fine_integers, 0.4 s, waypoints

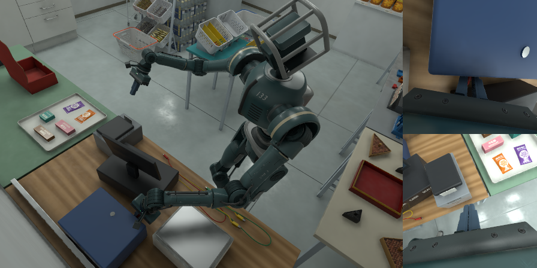R 578 -380 217, 48 23 -85, 42 -91 0, 0. L 638 224 55, 34 -20 -92, 55 -75 37, 10. Base. Camera 614 706 1080, -26 -63 -74, -95 28 10
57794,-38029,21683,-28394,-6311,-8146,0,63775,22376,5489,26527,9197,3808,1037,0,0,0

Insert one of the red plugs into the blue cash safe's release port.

57931,-37969,21599,-28404,-6313,-8114,500,64683,22998,5472,26475,9249,4167,0,0,0,0
